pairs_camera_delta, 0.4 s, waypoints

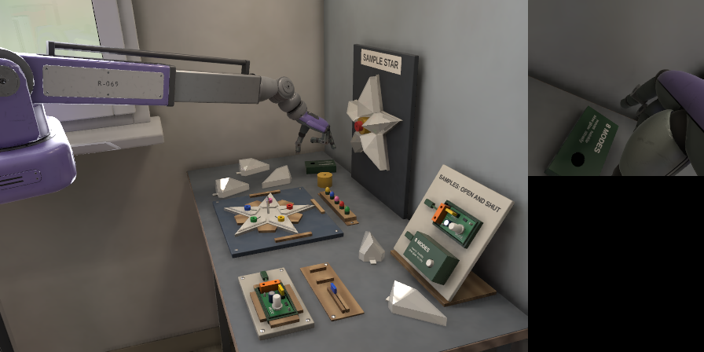R 167 -90 1400, 5 88 48, 100 -6 1, 65, tips 15 -10 122, 16 103 119, 7 36 87, -9 32 78, -19 32 70. Base. Camera 542, -6 -92 -38

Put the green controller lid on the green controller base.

position x=+8 y=+2 z=+11 rotation rx=-6.0 ry=+0.7 rz=-0.3 grip=-1 thumb thumb_x=+0 thumb_y=+0 thumb_z=+0 index index_x=+0 index_y=+0 index_z=+1 middle middle_x=+0 middle_y=+0 middle_z=+0 ring ring_x=+0 ring_y=+0 ring_z=-1 little little_x=+0 little_y=+0 little_z=+1 | base forward=+0 left=+0 turn_left=+0.0
